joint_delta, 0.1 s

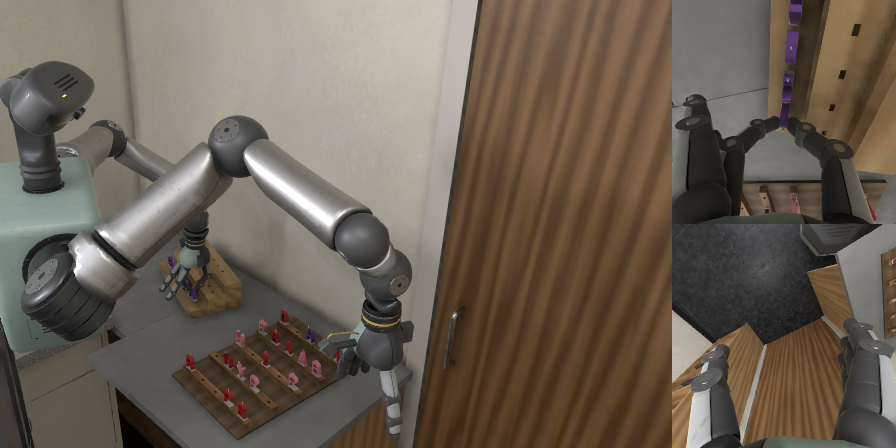R joints 128 -11 112 97 72 35 95, 501 -451 1297, 0 0 -100, 0 100 0, 126, tips 0 -75 145, 23 74 147, 0 74 147, -23 74 147. L joints 84 73 -120 93 -59 -2 -63, 398 503 941, -8 0 -100, 99 13 -8, 5, tips 0 11 145, 23 -89 140, 0 -11 146, -23 -85 143. Torso joints 930. Base. Camera 101 -1130 2006, 38 81 -45, 92 -40 5

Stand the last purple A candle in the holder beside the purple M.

L494496499494507501499495t500490496i500500500m500514494r500494496 B500500500
